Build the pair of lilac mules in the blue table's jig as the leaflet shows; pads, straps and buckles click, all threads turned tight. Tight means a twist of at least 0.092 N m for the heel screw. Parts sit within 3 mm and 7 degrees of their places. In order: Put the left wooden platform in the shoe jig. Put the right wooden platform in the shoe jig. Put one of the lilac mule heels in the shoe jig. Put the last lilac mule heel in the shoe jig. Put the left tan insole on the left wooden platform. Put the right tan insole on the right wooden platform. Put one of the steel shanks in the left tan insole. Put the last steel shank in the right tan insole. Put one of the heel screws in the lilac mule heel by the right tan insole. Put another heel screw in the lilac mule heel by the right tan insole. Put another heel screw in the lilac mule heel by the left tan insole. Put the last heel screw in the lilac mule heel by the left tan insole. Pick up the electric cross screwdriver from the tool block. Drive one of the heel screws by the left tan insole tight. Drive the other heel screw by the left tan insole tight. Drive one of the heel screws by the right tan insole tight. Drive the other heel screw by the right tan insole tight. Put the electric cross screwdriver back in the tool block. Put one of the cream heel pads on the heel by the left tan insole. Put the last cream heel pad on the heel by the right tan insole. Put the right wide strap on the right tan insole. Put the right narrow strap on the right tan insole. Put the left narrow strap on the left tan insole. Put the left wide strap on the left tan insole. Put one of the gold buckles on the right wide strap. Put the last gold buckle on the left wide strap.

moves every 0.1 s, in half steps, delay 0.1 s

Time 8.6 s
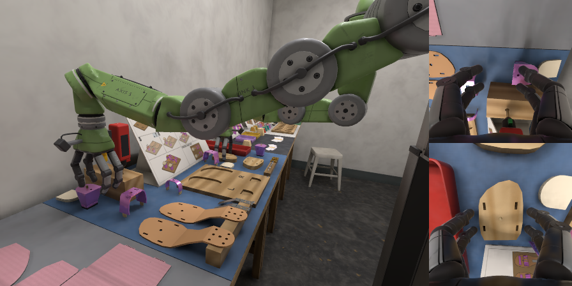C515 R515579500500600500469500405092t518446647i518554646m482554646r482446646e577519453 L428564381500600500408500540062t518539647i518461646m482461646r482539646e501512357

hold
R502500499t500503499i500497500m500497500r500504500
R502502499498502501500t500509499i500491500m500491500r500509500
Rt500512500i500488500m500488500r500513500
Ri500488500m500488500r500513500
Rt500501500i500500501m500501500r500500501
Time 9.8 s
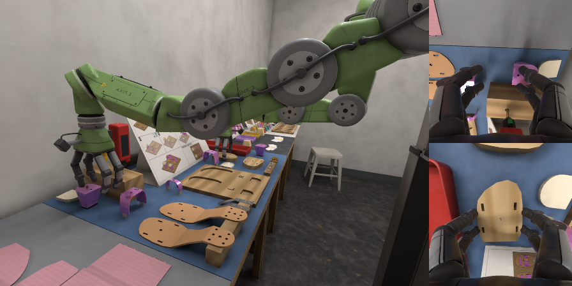C515 R515579500500600500468500405073t518455647i518544647m482545646r482453647e577519453 L428564381500600500408500540062t518539647i518461646m482461646r482539646e501512357

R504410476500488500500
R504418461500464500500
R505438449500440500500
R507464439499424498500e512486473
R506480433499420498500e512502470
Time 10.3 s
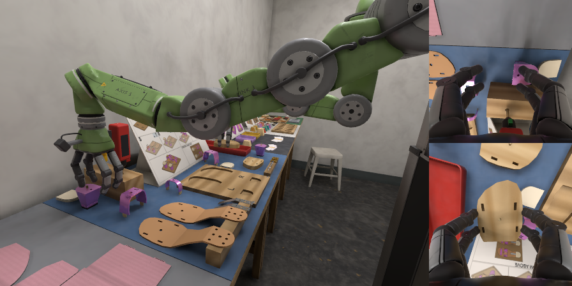C515 R516560493499600500491500400073t518455647i518544647m482545647r482453647e579511449 L428564381500600500408500540062t518539647i518461646m482461646r482539646e501512357

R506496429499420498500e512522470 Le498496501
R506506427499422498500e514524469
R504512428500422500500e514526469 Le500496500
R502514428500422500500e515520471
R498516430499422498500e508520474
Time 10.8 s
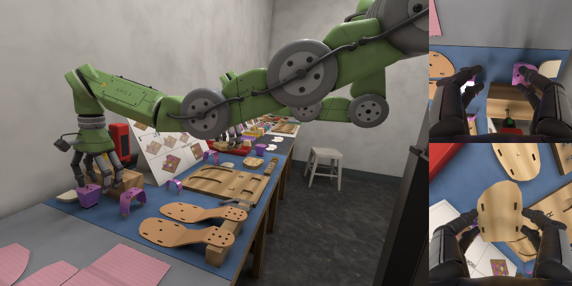C515 R517559475500600500558501419073t518455647i518544647m482545647r482453647e584515440 L428564381500600500408500540062t518539647i518461646m482461646r482539646e501512357

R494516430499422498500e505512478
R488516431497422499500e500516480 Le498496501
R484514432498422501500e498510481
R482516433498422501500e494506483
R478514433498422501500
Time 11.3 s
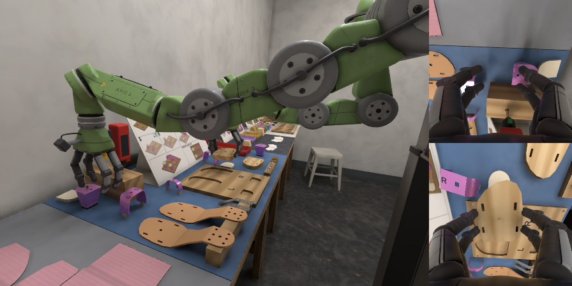C515 R514564457500600500597500476073t518455647i518544647m482545647r482453647e586519434 L428564381500600500408500540062t518539647i518461646m482461646r482539646e501512357

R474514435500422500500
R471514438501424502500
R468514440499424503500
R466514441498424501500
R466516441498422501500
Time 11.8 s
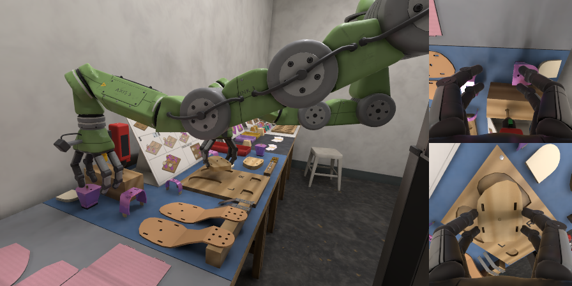C515 R506568440500600500590500544073t518455647i518544647m482545647r482453647e582518429 L428564381500600500408500540062t518539647i518461646m482461646r482539646e501512357

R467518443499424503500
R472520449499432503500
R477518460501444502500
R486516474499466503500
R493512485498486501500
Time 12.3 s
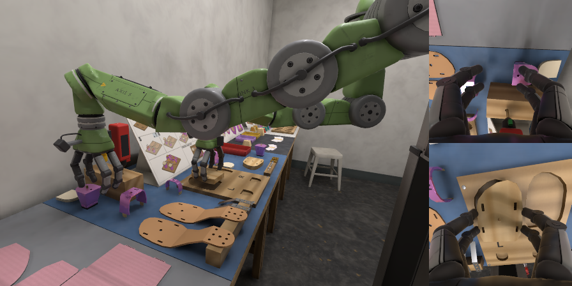C515 R498573427500600500547500589073t518455647i518544647m482545647r482453647e575517425 L428564381500600500408500540062t518539647i518461646m482461646r482539646e501512357

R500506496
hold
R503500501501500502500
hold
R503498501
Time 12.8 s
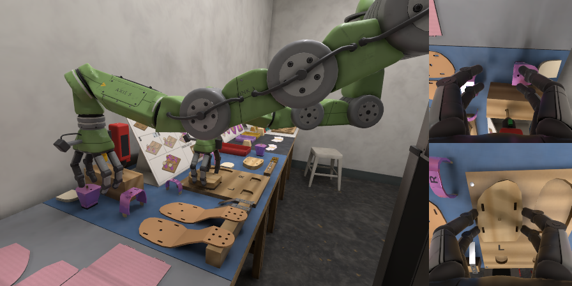C515 R497575425500600500541500591073t518455647i518544647m482545647r482453647e574518425 L428564381500600500408500540062t518539647i518461646m482461646r482539646e501512357

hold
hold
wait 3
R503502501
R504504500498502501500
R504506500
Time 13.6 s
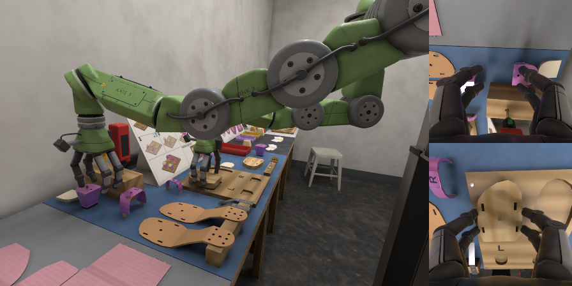C515 R497575425500600500541500591073t518455647i518544647m482545647r482453647e574518425 L428564381500600500408500540062t518539647i518461646m482461646r482539646e501512357

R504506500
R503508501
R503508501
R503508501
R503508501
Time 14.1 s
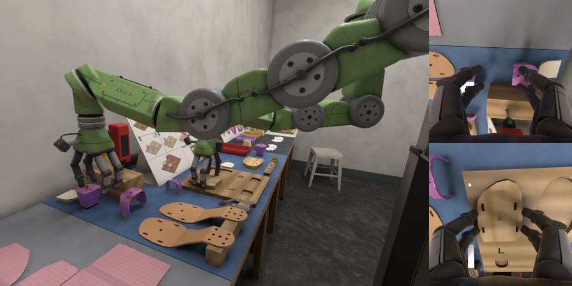C515 R497578425500600499541501591073t518455647i518544647m482545647r482453647e575519425 L428564381500600500408500540062t518539647i518461646m482461646r482539646e501512357

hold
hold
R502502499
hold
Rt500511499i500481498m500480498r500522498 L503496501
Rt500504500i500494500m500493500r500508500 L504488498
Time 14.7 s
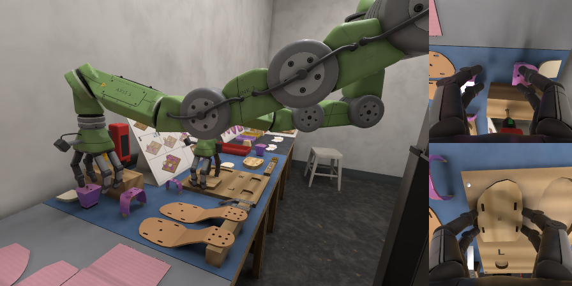C515 R497578425500600500541500591073t518455647i518544647m482545647r482453647e575520425 L428564381500600500408500540062t518539647i518461646m482461646r482539646e501512357

R502500499t500499500i500501500m500501500r500499500 L504480498
Rt500499500i500501500m500501500r500499500 L504474498
Rt500498500i500502500m500502500r500499500 L504472500
R504496500t500498500i500502500m500502500r500498500 L503478501
R504492500t500494500i500507500m500505500r500495500
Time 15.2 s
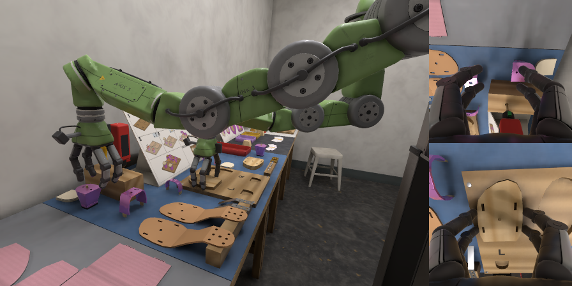C515 R497578425500600500541500591078t518452647i518546647m482548646r482450647e575520425 L428559380499600500408500540062t518539647i518461646m482461646r482539646e501511357

R503484501i500508500m500506500r500494500 L504496500499500498500
R502476504500504500500i500506500r500496500
R507474515500528500500m500502500r500500499
R514476526500554500500r500501500
R518478534500568500500
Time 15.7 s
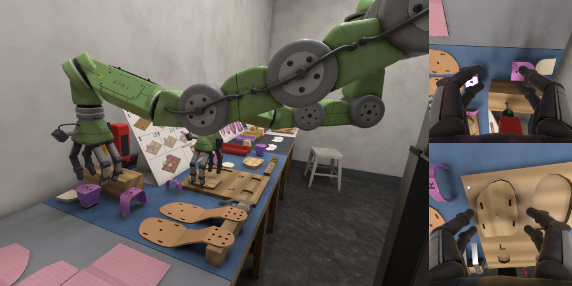C515 R498574426500600499553501585091t518447647i518553647m482553647r482446646e575518425 L428559380500600500408500540062t518539647i518461646m482461646r482539646e500510358

R518480534501570497500 L504498500
R518480534501570497500
R514482531500564500500
R509488520500540500500
hold
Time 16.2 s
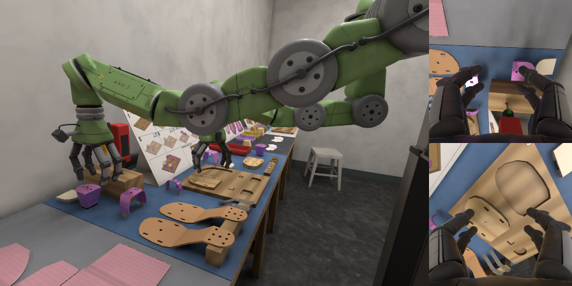C515 R501569435500600499591501541091t518447647i518554647m482553647r482446647e578519428 L428559380500600500408501540062t518539647i518461646m482461646r482539646e501510358

R503498501
hold
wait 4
L504498503
hold
hold
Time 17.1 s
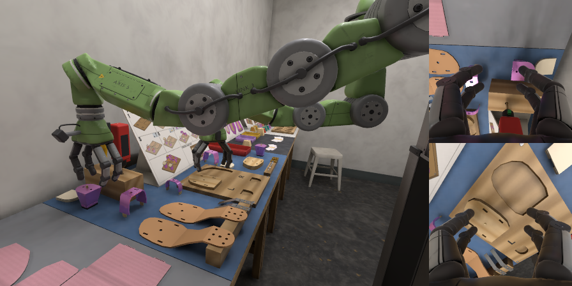C515 R502569435500600500592500539091t518447647i518554647m482553647r482446647e578519428 L428559381500600500408501540062t518539647i518461646m482461646r482539646e500510358

hold
R503494501e498490501 L504492498e500494500
R503480501e498478501 L504478498e500480500
R502464499e496466502 L504462500e498464501
R502452499e496458500 L504450500e498454501
R504452500e496456500 L504450500e498454501
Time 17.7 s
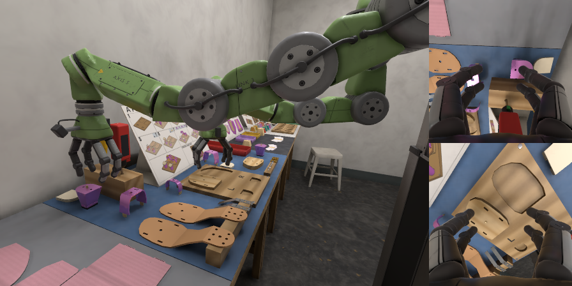C515 R502565435500600500592500539091t518447647i518554647m482553647r482446647e578515428 L428555381500600500408500540062t518539647i518461646m482461646r482539646e500506358

R504460500e496460502 L504458500e498458501
R503476501e498470501 L504476500e500466500
hold
hold
hold
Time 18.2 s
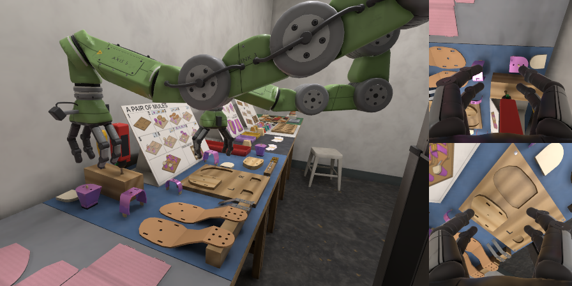C515 R502557435500600500592500539091t518447647i518554647m482553647r482446647e578507428 L428547381500600500408500540062t518539647i518461646m482461646r482539646e501498358

hold
hold
B502504500
B508514500
B516528500
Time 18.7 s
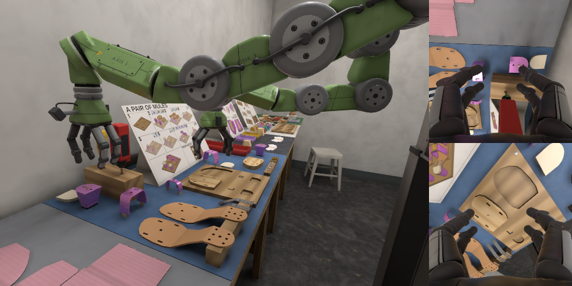C515 R502557435500600500592500539091t518447647i518554647m482553647r482446647e578507428 L428547381500600499408500540062t518539647i518461646m482461646r482539646e500498357

B523541500
L490506489 B527550500
B528553500
B527550500
B524543500
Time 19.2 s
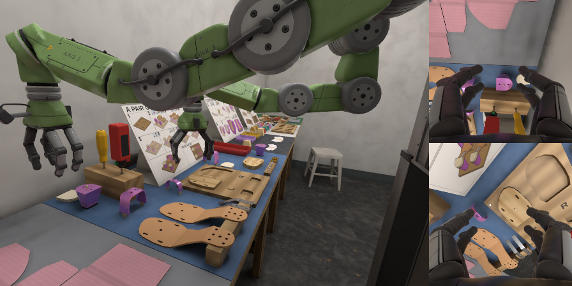C515 R482557420501600500592500539091t518447647i518554647m482553647r482446647e558507414 L408548366501600500408501540062t518539647i518461646m482461646r482539646e481498343

B518532500
B510518500
hold
hold
hold
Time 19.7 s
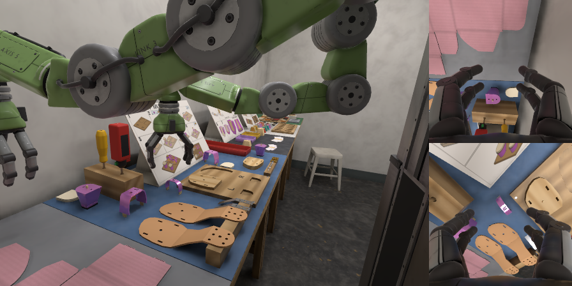C515 R469557410501600500592500539091t518447647i518554647m482553647r482446647e546507404 L395548356501600500408501540062t518539647i518461646m482461646r482539646e469498334

hold
hold
hold
hold
hold
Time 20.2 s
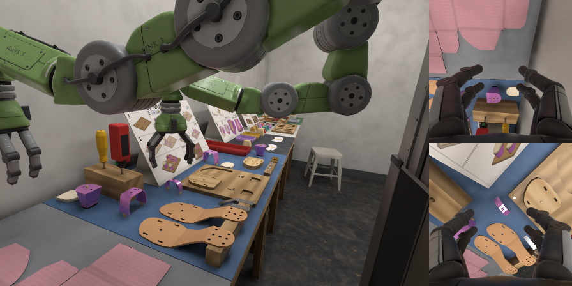C515 R470557411500600500592500539091t518447647i518554647m482553647r482446647e546507404 L396547356500600500408501540062t518539647i518461646m482461646r482539646e469498334

hold
hold
R514502516500504500500 L513506514
R525506535500510500500 L523516531
R541508560500518500500 L538524553
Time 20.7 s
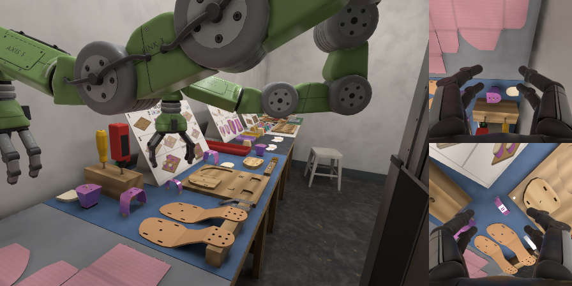C515 R471557412500600500592500538091t518447647i518554647m482553647r482446647e547507404 L397547357500600500408500540062t518539647i518461646m482461646r482539646e469498334

R558510581500524500500 L548528570
R571512595500526500500 L559538585
R578514601500528500500e544522519 L562540590e520516524
R580514600502530499500e541522516 L557540584e534520535
R581514597502530499500 L548538570501500502500
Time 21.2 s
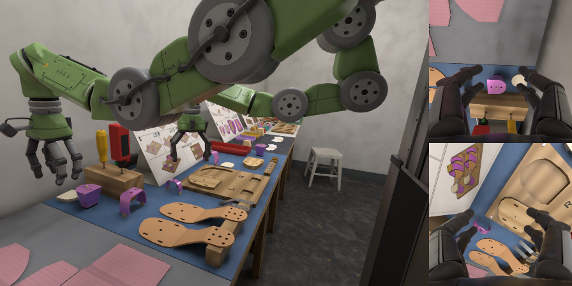C515 R485560433499600499598501518091t518447647i518554647m482553647r482446647e558511409 L408556376501600499408501540062t518539647i518461646m482461646r482539646e477505342

R584514595501530497500 L536536549
R588512594501530497500 L523524531
R590514588502530499500 L513514514
R594514584502530499500
R599514580502530499500
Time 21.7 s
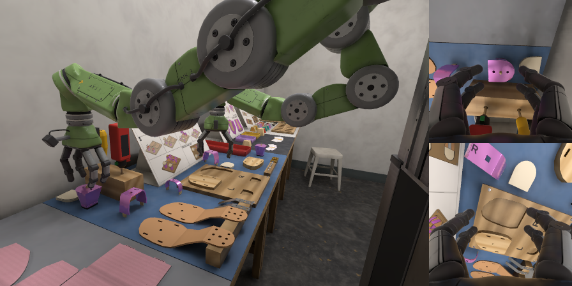C515 R507564457499600499600501492091t518447647i518554647m482553647r482446647e568514411 L416564388500600499408500540062t518539647i518461646m482461646r482539646e482509347

R605514575501530497500
R607514569501530497500
R609516564501530497500
R602518558502526499500
R590520551502524499500
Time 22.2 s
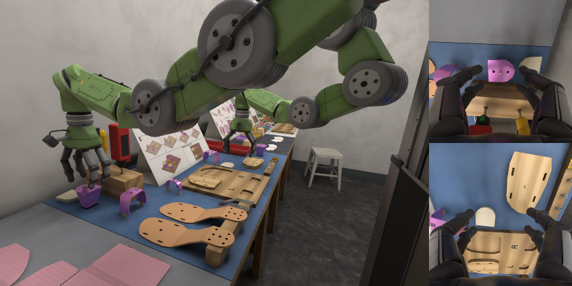C515 R533568476499600499594500465091t518447647i518554647m482553647r482446647e574516412 L416564388500600500408500540062t518539647i518461646m482461646r482539646e482509347

R566520538503518496500
R541518523501510497500
R520510510
R508504503502502499500
hold
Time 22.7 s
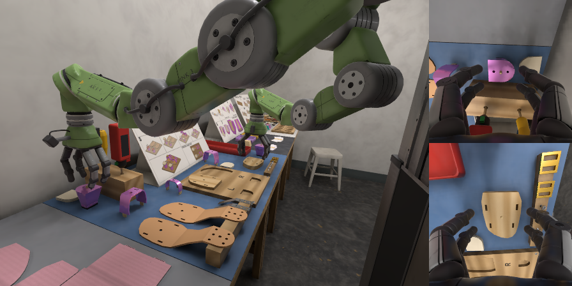C515 R548573485499600499588500453091t518447647i518554647m482553647r482446647e576518414 L416564388500600500408500540062t518539647i518461646m482461646r482539646e482509347

hold
hold
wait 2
L501500497
L500500496
hold
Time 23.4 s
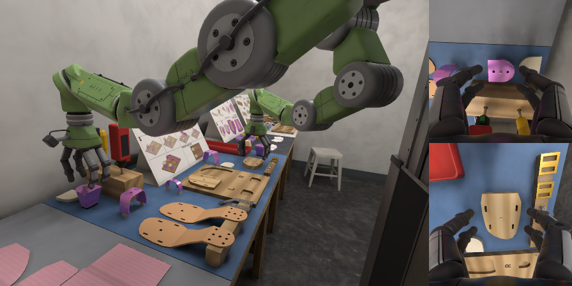C515 R548573485500600500588500453091t518447647i518554647m482553647r482446647e576518414 L416564388500600500408500540062t518539647i518461646m482461646r482539646e482509347

hold
L501498497
hold
R501504497
R501516497
R504524498
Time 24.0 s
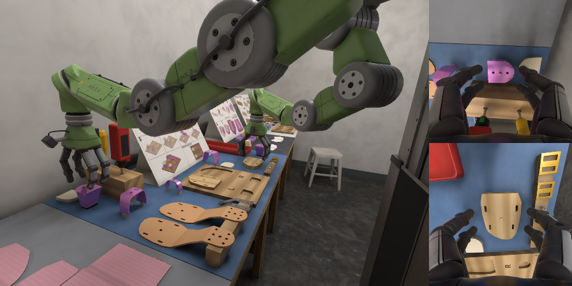C515 R548574485500600500588500453091t518447647i518554647m482553647r482446647e576518414 L416565388500600500408500540062t518539647i518461646m482461646r482539646e482509347

R504526498
R501522497
R501516497
R501508497502498499500
hold
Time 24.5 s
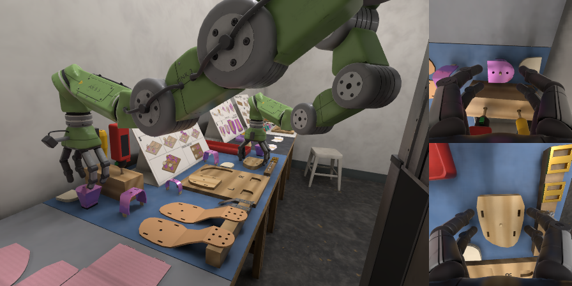C515 R548580485500600500588500453091t518447647i518554647m482553647r482446647e577521413 L416565388500600500408500540062t518539647i518461646m482461646r482539646e482509347

hold
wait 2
R502500499t500503500i500497500m500497500r500503500
R502502499498502501500t500508500i500492500m500492500r500508500
Rt500511500i500488500m500488500r500512500
Rt500509500i500488500m500488500r500512500
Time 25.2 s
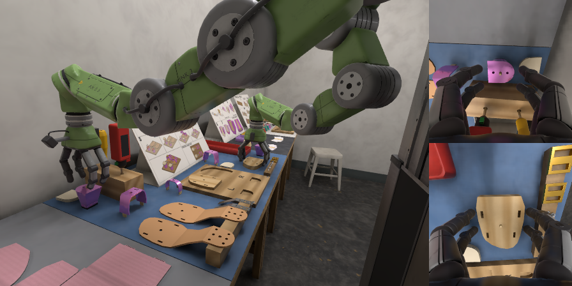C515 R548580485500600500588500453085t518450647i518551647m482551647r482449647e577521413 L416565388500600500408500540062t518539647i518461646m482461646r482539646e482509347

Rt500495500i500501500m500501500r500512500
Rt500499500i500494500m500494500r500505500
Rt500508500i500483499m500483499r500514499
R501496497t500516499i500472497m500472496r500525496
R494482492t500517499i500472496m500472496r500529495
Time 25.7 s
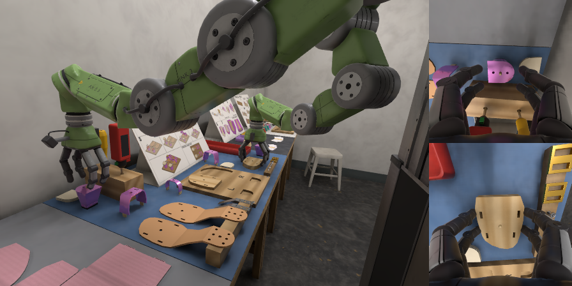C515 R548580485500600499588500453078t518452647i518546647m482545647r482455647e576521414 L416565388500600500408500540062t518539647i518461646m482461646r482539646e482509347

R483468483500506500500m500474496
R465462468502532499500i500474496
R449468451500558500500
R436478444500572500500
R433488441498576501500
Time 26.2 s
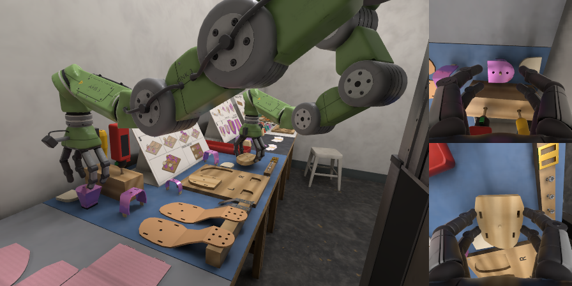C515 R540573478500600500572500431077t518453647i518545647m482544647r482455647e576520411 L416564388500600500408500540062t518539647i518461646m482461646r482539646e482509347

R433494441498576501500
R433496441498576501500
R433498441500576500500
R435500442500576500500e488510499
R436502444499574503500
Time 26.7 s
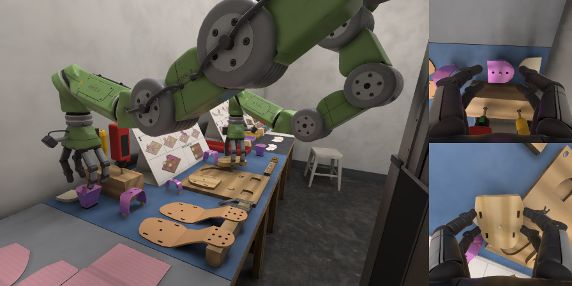C515 R522572463501600501512500401077t518453647i518545647m482544647r482455647e575524408 L416565388500600500408500540062t518539647i518461646m482461646r482539646e482509347

R442504446499568503500
R450506455499558503500
R462508465498544501500
R476508476498526501500
R487508486498512501500
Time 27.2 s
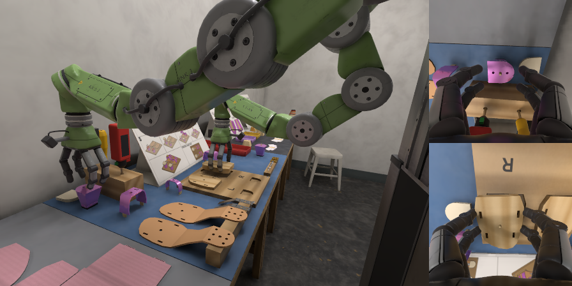C515 R509574451501600500462500408077t518453647i518545647m482544647r482455647e571527408 L416565387500600500408500540062t518539647i518461646m482461646r482539646e482509347

hold
hold
R502498499
R502498499501500502500
hold
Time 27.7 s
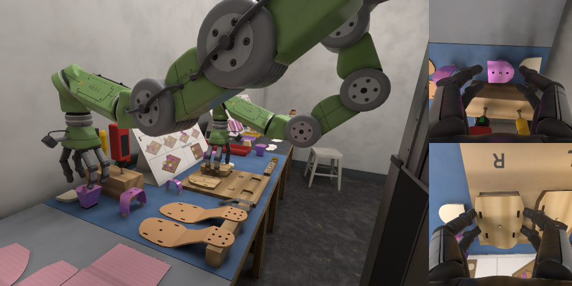C515 R508575450500600499459500409077t518453647i518545647m482544647r482455647e570528408 L416565387500600500408500540062t518539647i518461646m482461646r482539646e482509347

hold
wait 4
R503500496 L504512498
R506500495 L504524498502500499500
R506502495 L503530496
R503502496502500499500 L501526497
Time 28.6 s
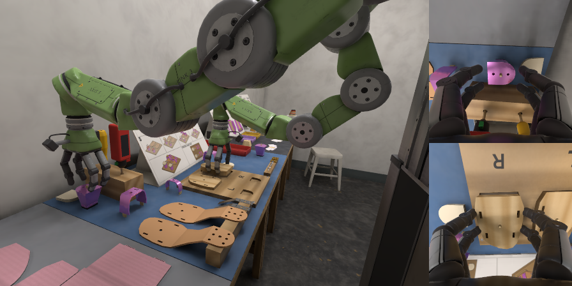C515 R508575450500600500459500409077t518453647i518545647m482544647r482455647e571528408 L416567388500600500408500540062t518539647i518461646m482461646r482539646e482509347

R501504497 L504522498
R502504499 L502512499
R502506499 L502506499
R502508499
R501510497
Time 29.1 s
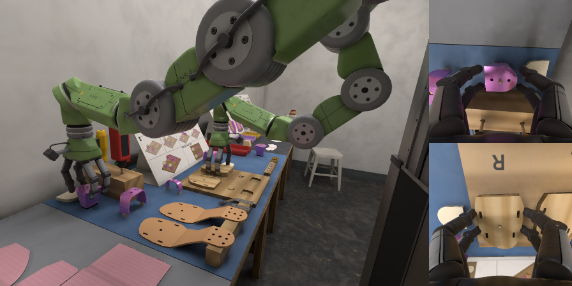C515 R509577450500600500459500409077t518453647i518545647m482544647r482455647e572529407 L416572388500600500408500540062t518539647i518461646m482461646r482539646e482509347

R501512497
L502498499
hold
hold
hold
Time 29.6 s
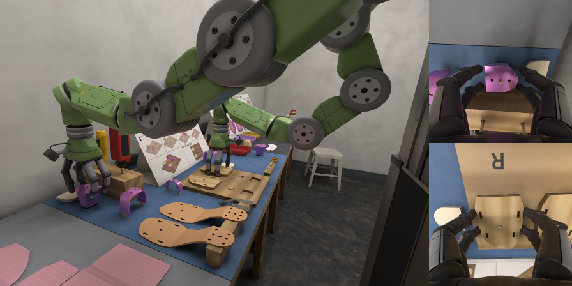C515 R508578450500600500459500409077t518453647i518545647m482544647r482455647e572529407 L416572388500600500408500540062t518539647i518461646m482461646r482539646e482509347

Rt500508500i500487499m500487499r500514499 Lt500495500i500505500m500505500r500495500
R502500499t500501500i500500501m500500501r500501500 L501500497
Rt500499500i500501500m500501500r500499500 Lt500495500i500505500m500505500r500495500
Rt500499500i500501500m500501500r500499500 Lt500495500i500505500m500505500r500495500
R503498496t500498500i500502500m500502500r500499500 Lt500495500i500505500m500505500r500495500
R503492496t500498500i500503500m500503500r500498500 L504498498t500495500i500505500m500505500r500495500
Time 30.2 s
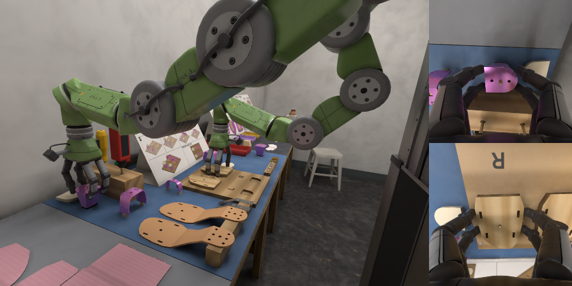C515 R508578450500600500459500409081t518451647i518547647m482546647r482453647e572529407 L416572387500600500408500540051t518533647i518466646m482466646r482534647e482509347

R502482499t500496500i500505500m500507500r500494500 Lt500495500i500505500m500505500r500495500
R500472500500494500500t500498500m500505500r500495500 L503496496500498500500t500499500i500499500m500499500r500495500
R500466500500472500500i500502500r500497500 L506484489500482500500t500498500i500502500m500502500r500499500
R502464499500446500500 L510468480500464500500t500492497i500512497m500512497r500490497
R503462496500432500500 L515452471500446500500t500485495i500522494m500522494r500481494
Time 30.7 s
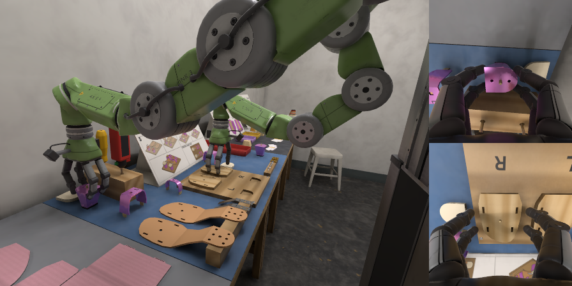C515 R508573450500600500466500406088t518448647i518552647m482552647r482448647e571527408 L416572387500600500406500535045t518529647i518468647m482468647r482529647e482510346

R502460499500430500500 L517442466500434500500t500481493i500527491m500527491r500475491
R501462497499430498500 L518438463500428500500t500482494m500525492r500476492
R502466499499436498500 L518440463500428500500i500525492
R502478499500458500500 L516444464499432498500
R502490499 L513448467499436498500t499483495
